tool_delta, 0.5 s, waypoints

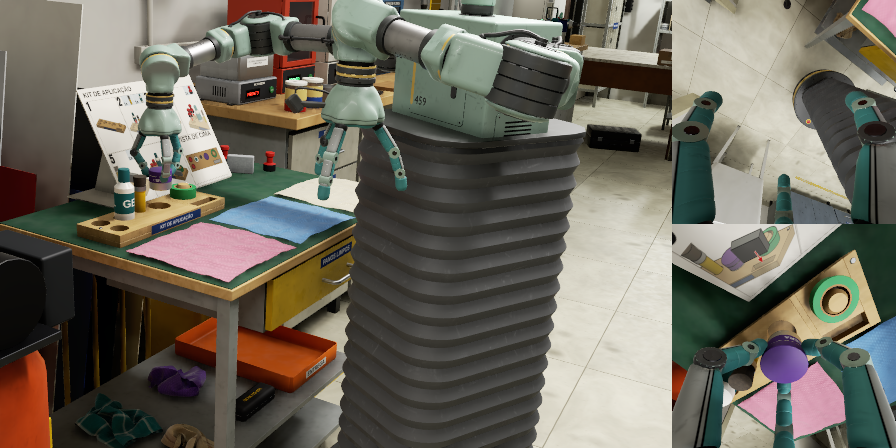R -368 475 1769, 0 100 0, 100 0 -6, 45, tips 0 -30 146, 26 16 146, -27 16 147. L 40 318 1207, 0 100 0, -55 0 84, 142, tips 0 82 147, 71 -41 147, -71 -41 147. Base. Camera 1382, 2 31 95, 100 -6 0

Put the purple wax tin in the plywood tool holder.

R496498523500500500485t500510497i487494496m515492495 L499500500 B500500500
